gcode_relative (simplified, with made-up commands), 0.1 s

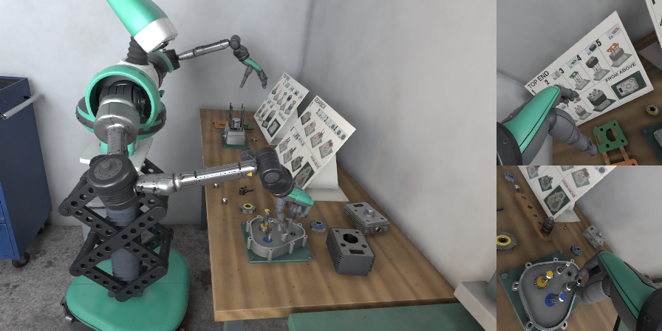R 500 -450 82, 1 2 -100, 86 51 2, 3, tips 15 34 124, 16 58 126, 6 45 63, -10 42 56, -22 42 51. L 502 486 225, 0 -1 -100, -99 -16 0, 96, tips 15 12 123, 21 -106 124, 4 -106 125, -13 -107 122, -28 -104 102. Base. Camera 280 -1146 574, 13 89 -43, 99 -10 10

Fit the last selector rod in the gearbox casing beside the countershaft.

T1 G91 G1 X0.0 Y0.0 Z0.0 A0.0 B0.0 C0.0 S5.8
T1 M100 (index) -0.9 1.8 0.0
T1 M100 (middle) 0.0 0.0 1.0
T1 M100 (ring) 0.1 -0.6 1.1
